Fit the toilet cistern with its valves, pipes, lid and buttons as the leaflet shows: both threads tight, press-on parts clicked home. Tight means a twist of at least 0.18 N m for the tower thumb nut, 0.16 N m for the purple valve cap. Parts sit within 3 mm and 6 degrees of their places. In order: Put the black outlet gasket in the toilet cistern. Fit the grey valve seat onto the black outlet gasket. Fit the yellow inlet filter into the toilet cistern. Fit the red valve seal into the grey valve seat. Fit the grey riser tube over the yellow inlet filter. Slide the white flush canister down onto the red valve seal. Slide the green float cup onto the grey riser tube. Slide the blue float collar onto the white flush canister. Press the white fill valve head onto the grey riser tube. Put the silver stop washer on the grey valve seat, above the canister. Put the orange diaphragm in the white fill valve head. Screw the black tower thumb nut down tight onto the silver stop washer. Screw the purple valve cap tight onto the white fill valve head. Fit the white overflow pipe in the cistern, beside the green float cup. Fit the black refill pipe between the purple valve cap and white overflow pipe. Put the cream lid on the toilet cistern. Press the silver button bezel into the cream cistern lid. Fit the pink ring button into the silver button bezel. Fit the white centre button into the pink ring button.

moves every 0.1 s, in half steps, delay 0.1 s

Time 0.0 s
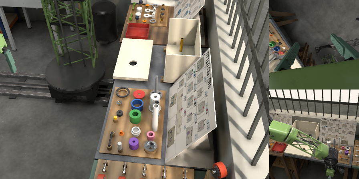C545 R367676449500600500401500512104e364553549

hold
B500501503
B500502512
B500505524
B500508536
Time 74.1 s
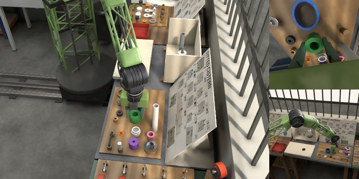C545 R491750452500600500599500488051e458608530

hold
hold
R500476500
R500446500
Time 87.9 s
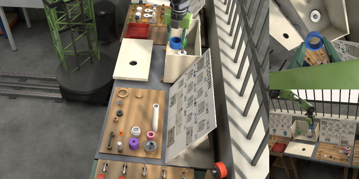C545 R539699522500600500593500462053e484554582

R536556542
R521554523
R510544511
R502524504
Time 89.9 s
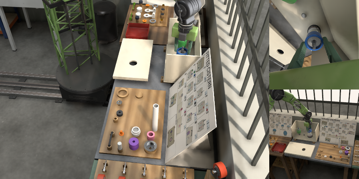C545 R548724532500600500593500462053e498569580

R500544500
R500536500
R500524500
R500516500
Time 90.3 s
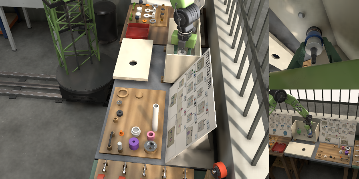C545 R548734532500600500593500462053e501575578

R500508500
hold
hold
R500500500500500500513
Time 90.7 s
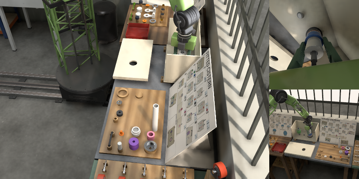C545 R548736532500600500593500462053e502577577

hold
hold
hold
R500486500
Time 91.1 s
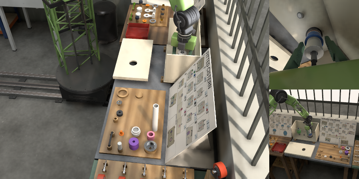C545 R548736532500600500593500462066e502577577

R500462500
R500434500
R500412500
R498404496
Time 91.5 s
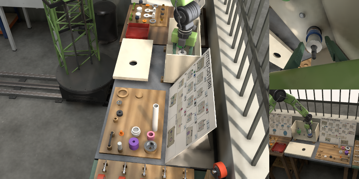C545 R548728532500600500593500462066e499572579

R492404489
R482416471500502500488
R470432448500504500500
R460454428500504500500
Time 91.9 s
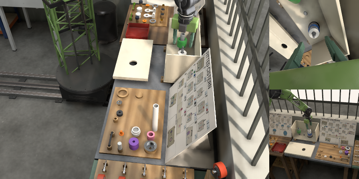C545 R546708529500600500592500462065e491559584

R454476416500506500500
R450492409500506500500
R448502405500506500500
R448506405500508500500
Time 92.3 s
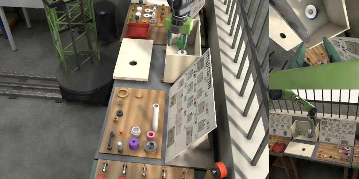C545 R536702512500600500591500458054e482559576

R447508408500508500500
R447510408500506500500
R447510408498506501500
R447510408498508501500
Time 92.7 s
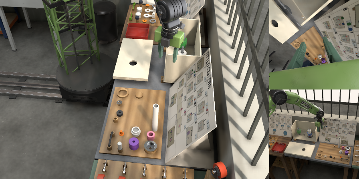C545 R525703491500600501589500453054e475565564

R449510407500508500500
R447510408500508500500
R446510406498508501500
R447510408498506501500
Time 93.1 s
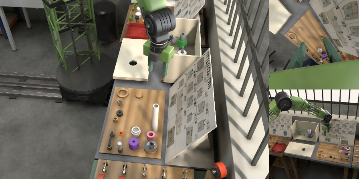C545 R513705471500600501586500448054e467574552

R449512407499506498500
R449518407499508498500
R450524409498508501500
R452538417498506501500
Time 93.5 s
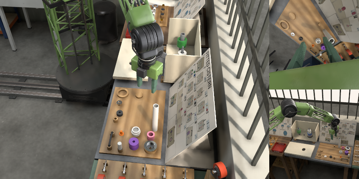C545 R501708451501600500583500444054e459586541

R459556427500504500500
R468574444500504500500
R482590466
R492594484497502499500
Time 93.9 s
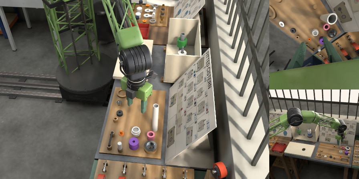C545 R492719435500600501581501441054e454604531

R497588495
R500574500
R501556502
R502532499
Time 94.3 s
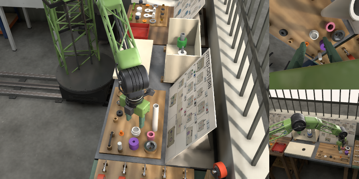C545 R491738433500600500580500440054e455617526

R500514500
hold
hold
hold
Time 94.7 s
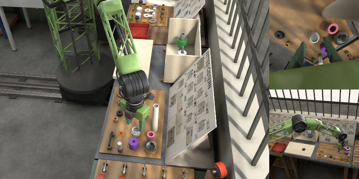C545 R491743433500600500580500440054e455620526

R503516501
R503534501
R500544500
R500542500
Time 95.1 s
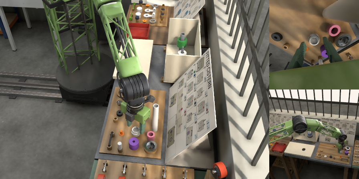C545 R492747433500600500580500440054e456622525

R500534500
R500528500
R500512500
hold
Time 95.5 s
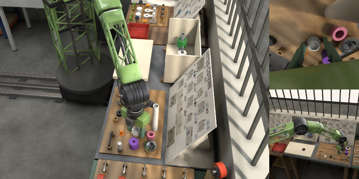C545 R491754433500600500580500440054e456628524

R500500500500500500474
hold
hold
hold
